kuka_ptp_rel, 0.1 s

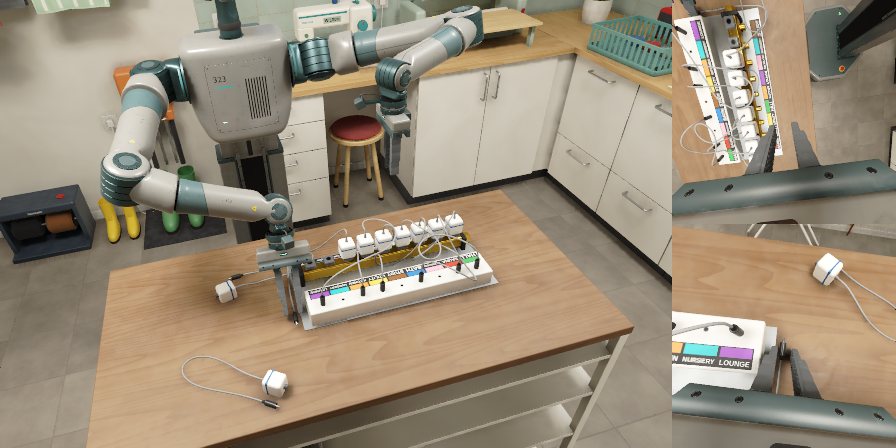R joints 85 13 -111 97 56 -71 -82, 657 1 30, 42 -3 -91, -5 -100 1, 25. L joints 123 68 -117 133 -79 85 -29, 432 348 242, 1 0 -100, -100 0 -1, 28. Torso joints 771. Base. Camera 1502 -71 949, -77 18 -62, 27 96 -5

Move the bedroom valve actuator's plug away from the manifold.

R: PTP_REL {A1 -0.13, A2 0.33, A3 -0.14, A4 0.06, A5 -0.23, A6 0.23, A7 -0.08}
